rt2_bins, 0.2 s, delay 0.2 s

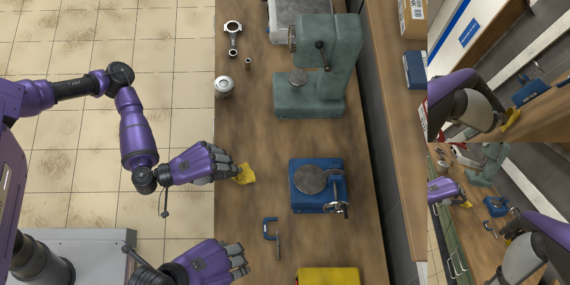R 763 -169 242, 1 0 -100, 82 58 0, 168, tips 26 -19 216, 37 183 218, 7 183 219, -22 184 213, -49 181 180. L 858 251 43, 80 20 -57, -55 -15 -82, 0, tips 26 -66 219, 29 -92 220, 11 -79 110, -18 -75 98, -39 -74 89. Camera 849 -521 1728, -4 47 -88, 100 1 -4

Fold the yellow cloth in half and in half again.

0 128 128 128 128 128 128 0 128 128 128 128 128 128 128 128 128 128 128 128 128 128 128 125 127 127 129 129 134 255 128 128 128 128 128 128 128 128 128 128 128 128 128 128 128
